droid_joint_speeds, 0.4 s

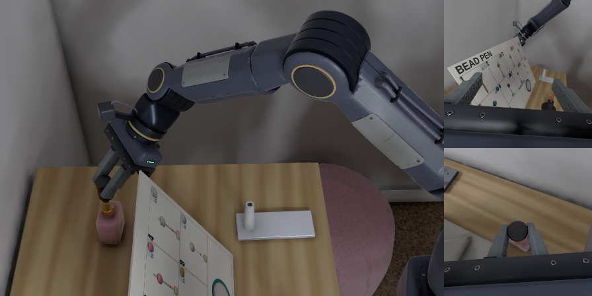R joints 11 48 -35 74 64 46 81, 606 -426 153, 61 26 -75, 39 -92 0, 28. L joints 17 27 1 118 73 68 34, 408 92 292, 26 -96 -13, -97 -26 0, 110. Torso joints 506. Camera 485 271 1046, -8 -64 -76, -99 12 0

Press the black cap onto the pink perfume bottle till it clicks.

[0.03, 0.05, 0.03, -0.02, 0.03, -0.03, -0.04, 0.82, 0.00, 0.00, 0.00, 0.00, 0.00, 0.00, 0.00, 0.00, 0.000]
